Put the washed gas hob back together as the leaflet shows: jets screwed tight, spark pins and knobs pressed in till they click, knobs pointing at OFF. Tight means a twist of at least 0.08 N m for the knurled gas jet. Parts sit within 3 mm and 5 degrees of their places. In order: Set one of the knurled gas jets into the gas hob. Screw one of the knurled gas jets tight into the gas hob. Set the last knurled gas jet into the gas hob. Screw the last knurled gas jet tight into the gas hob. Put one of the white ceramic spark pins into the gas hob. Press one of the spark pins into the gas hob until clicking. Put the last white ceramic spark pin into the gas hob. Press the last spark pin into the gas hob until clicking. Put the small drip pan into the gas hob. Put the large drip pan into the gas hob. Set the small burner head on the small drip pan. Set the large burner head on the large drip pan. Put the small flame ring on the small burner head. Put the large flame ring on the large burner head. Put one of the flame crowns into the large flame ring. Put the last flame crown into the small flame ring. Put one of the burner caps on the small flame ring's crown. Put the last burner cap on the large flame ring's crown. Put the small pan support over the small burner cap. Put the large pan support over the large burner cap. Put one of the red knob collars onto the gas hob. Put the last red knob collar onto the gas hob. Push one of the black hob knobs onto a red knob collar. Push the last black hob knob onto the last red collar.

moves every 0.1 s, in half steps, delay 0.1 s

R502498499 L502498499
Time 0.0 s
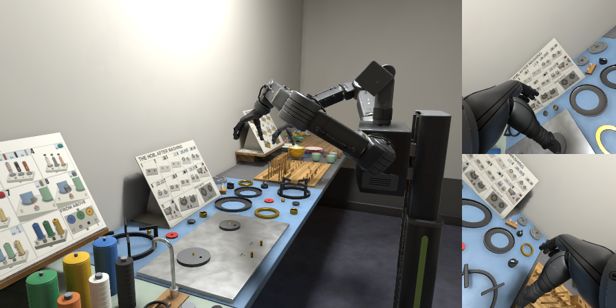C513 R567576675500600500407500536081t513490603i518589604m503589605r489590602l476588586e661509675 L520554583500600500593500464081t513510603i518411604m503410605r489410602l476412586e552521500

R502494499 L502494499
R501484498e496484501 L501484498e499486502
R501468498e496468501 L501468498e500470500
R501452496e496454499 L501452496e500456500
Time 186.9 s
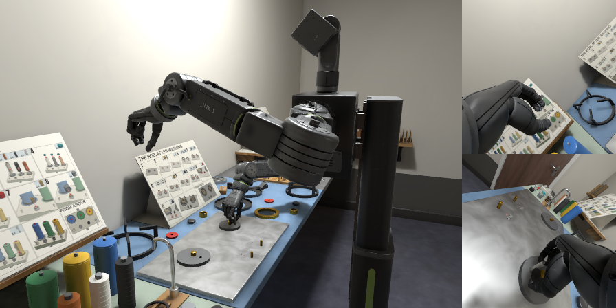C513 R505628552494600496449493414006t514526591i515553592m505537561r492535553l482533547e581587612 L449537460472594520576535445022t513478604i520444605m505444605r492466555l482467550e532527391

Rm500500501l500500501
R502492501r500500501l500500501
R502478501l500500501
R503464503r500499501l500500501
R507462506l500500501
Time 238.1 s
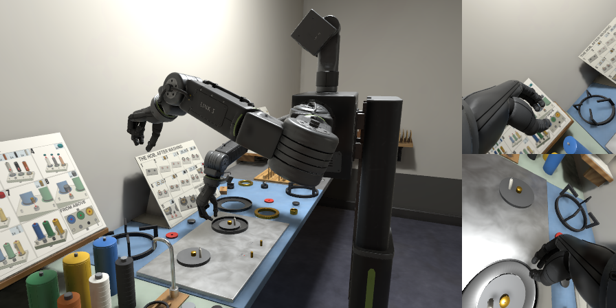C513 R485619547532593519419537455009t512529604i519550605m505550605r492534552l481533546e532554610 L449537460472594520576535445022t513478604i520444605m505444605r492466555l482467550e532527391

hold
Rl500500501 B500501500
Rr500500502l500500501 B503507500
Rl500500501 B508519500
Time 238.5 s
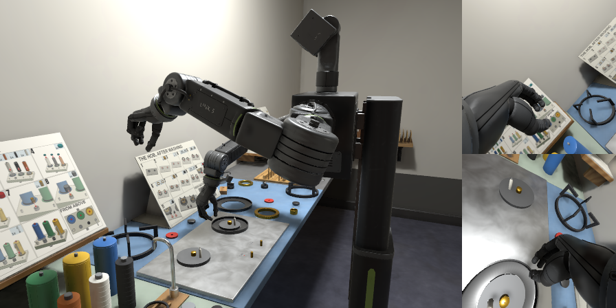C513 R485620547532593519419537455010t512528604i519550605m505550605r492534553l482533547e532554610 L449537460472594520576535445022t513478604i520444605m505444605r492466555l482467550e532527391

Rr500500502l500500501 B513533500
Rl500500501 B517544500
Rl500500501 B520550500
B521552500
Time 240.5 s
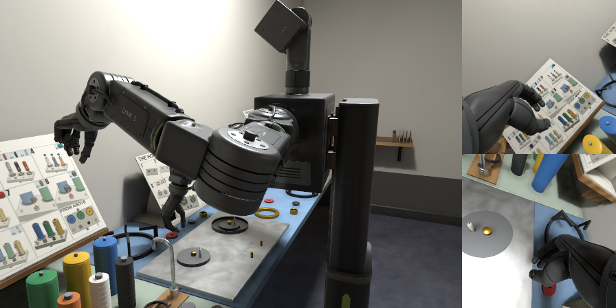C513 R460618525532593519419537455010t512528604i519550605m505550605r492534556l482533550e510553586 L421537430472594520576535445022t513478604i520444605m505444605r492466555l482467550e505527362

R539482624498500501500
R542484629e589466576 L504498501
R542486629
R542488627500500500500
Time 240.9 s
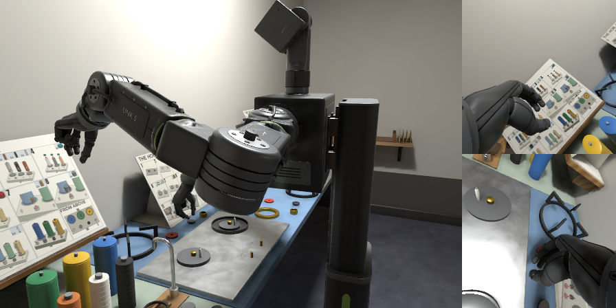C513 R466616545531593518418536455010t512528604i519550605m505550605r492534556l482533550e521549597 L422537430472594520576535445022t513478604i520444605m505444605r492466555l482467550e505527362

R542492627
R542496627
R542502629500500500500
R542506627
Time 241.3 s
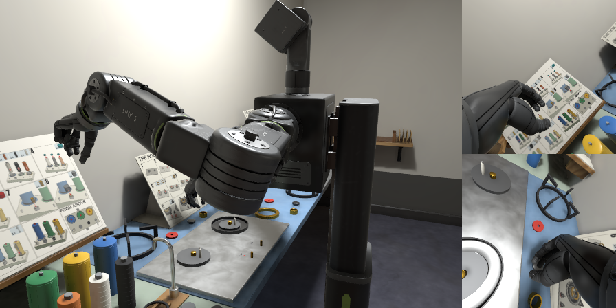C513 R474615570531594518418535454010t512528604i519550605m505550605r492534556l482533550e542543608 L422537430472594520576535445022t513478604i520444605m505444605r492466555l482467550e505527362

R542512627
R542514627499500502500e561484512
R540516627e549482509
R539520623499500502500
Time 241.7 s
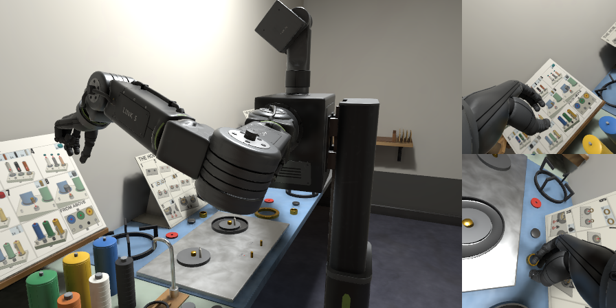C513 R481617593530594517418534454010t512528604i519550605m505550605r492534556l482533550e554540610 L422537430472594520576535445022t513478604i520444605m505444605r492466555l482467550e505527362

R533526600
R524532571
R512524539
R507512514
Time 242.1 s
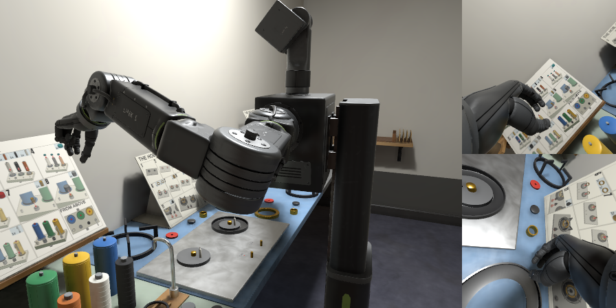C513 R486622608530594516418534454010t512528604i519550605m505550605r492534556l482533550e557541611 L422537431472594520576535445022t513478604i520444605m505444605r492466555l482467550e505527362

hold
hold
hold
hold
R501500498
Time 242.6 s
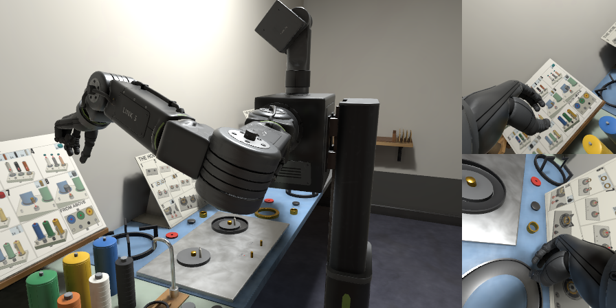C513 R486623608530594517418534454010t512528604i519550605m505550605r492534556l482533550e557541611 L422537431472594520576535445022t513478604i520444605m505444605r492466555l482467550e505527362

hold
hold
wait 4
R501508498
R501518498
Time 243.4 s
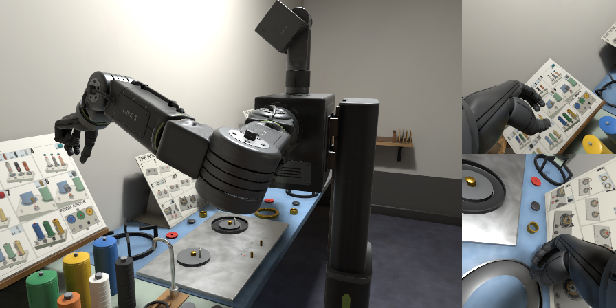C513 R486623608530594517418534454010t512528604i519550605m505550605r492534556l482533550e557541611 L422537431472594520576535445022t513478604i520444605m505444605r492466555l482467550e505527362

R501532498
R502540501
R502540501
R502534501
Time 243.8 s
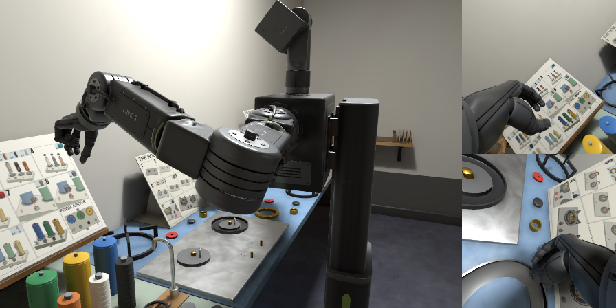C513 R486630608530594517418534454010t512528604i519550605m505550605r492534556l482533550e555544610 L422537431472594520576535445022t513478604i520444605m505444605r492466555l482467550e505527362

R502524499500502500500
R502518499
R502512499
hold
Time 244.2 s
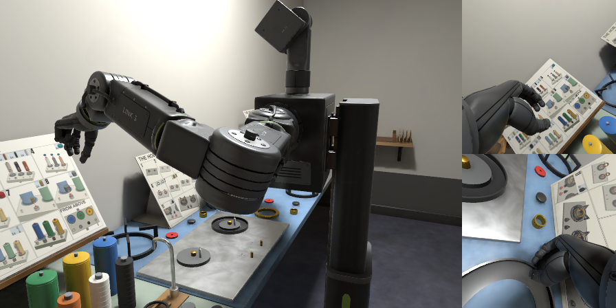C513 R486633608530594516418534455009t512528604i519549604m505550605r492534556l482533550e554545609 L422537430472594520576535445022t513478604i520444605m505444605r492466555l482467550e505527362

Ri501502501m500501501
Ri501503501
Rt500505500i501499501m500497501
hold
Rt500503500i500498501m500496501
Rt500499500i500498501m500496500
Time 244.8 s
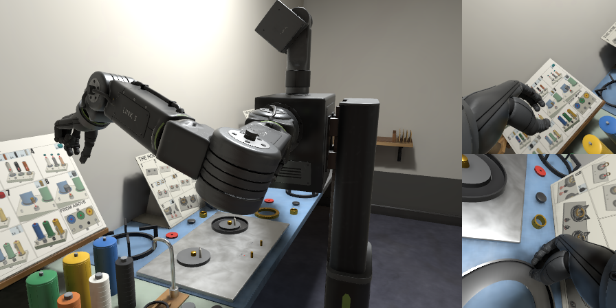C513 R486633607530594516418534455003t512530605i520546604m505547605r492534556l482533550e554546609 L422537430472594520576535445022t513478604i520444605m505444605r492466555l482467550e505527362

Rm500496500
Rt501511496i500499499m500497498r500500499
Rt503522491i499496497m500494496r500500497l500500498
Rt504529487i498493496m499492494
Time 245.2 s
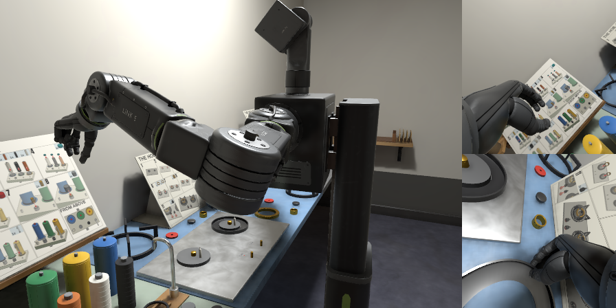C513 R486634607530594516418534455000t512531604i519543604m505544605r492534555l482533550e554546609 L422537430472594520576535445022t513478604i520444605m505444605r492466555l482467550e505527362

Rt503525488i498492496m499491494
Rt503524489m499490494r500500498l501500498
R500496500i498491496r500500498
R502488501r500500498l500500498
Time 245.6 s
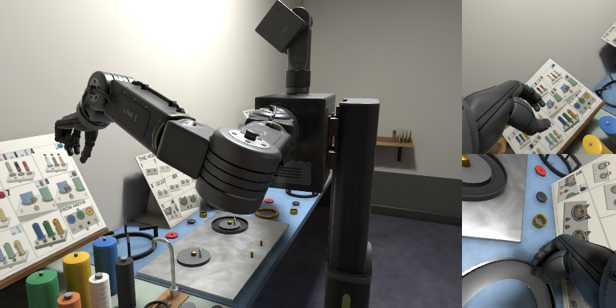C513 R486634608530594516418534455000t513533604i519544604m506545604r492534553l482533548e554546609 L422537430472594520576535445022t513478604i520444605m505444605r492466555l482467550e505527362

R502478501
R502468501m497489494r500500498l500500498
R501464498
R501466498
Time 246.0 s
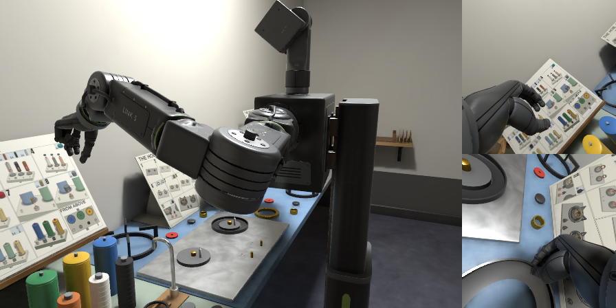C513 R486630608530594516418534455000t512533604i518544604m503545604r492534550l482533545e555544610 L422537431472594520576535445022t513478604i520444605m505444605r492466555l482467550e505527362

R502476499m503491495r500501498l500501499
R502486501t501524489i499488495m503494497l500501499
hold
Rt500524488i498489495m500491495r500501499l500501499
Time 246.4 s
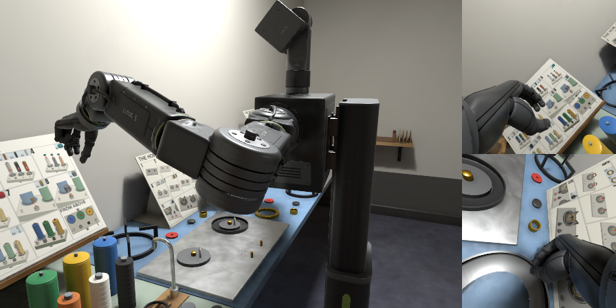C513 R486626608530594516418534455000t514533604i520545604m505544604r492534548l482534544e556542610 L422537431472594520576535445022t513478604i520444605m505444605r492466555l482467550e505527362

hold
Ri498492496
R501492498
R501482498
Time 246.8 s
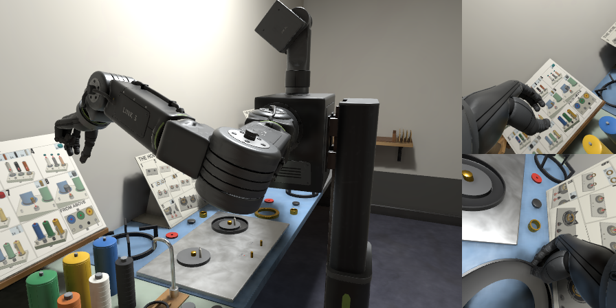C513 R486626608530594516418534455000t512533604i519543604m506545604r492535547l482535543e556542610 L422537431472594520576535445022t513478604i520444605m505444605r492466555l482467550e505527362

R501464498
R501446496
R498430485
R492418467
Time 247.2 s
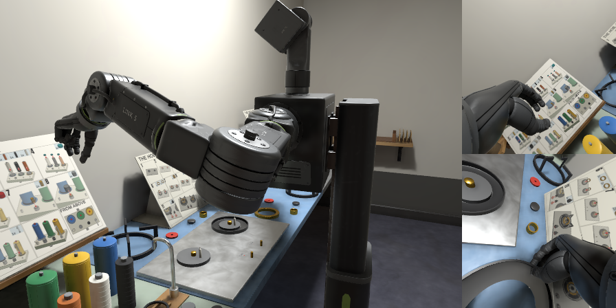C513 R486620607530594516418534455000t512533604i520543604m506545604r492535547l482535543e559540611 L422537431472594520576535445022t513478604i520444605m505444605r492466555l482467550e505527362

R485418440501500498500
R477430411501500496500e477478502
R472448389e459488499
R469466378501498496500
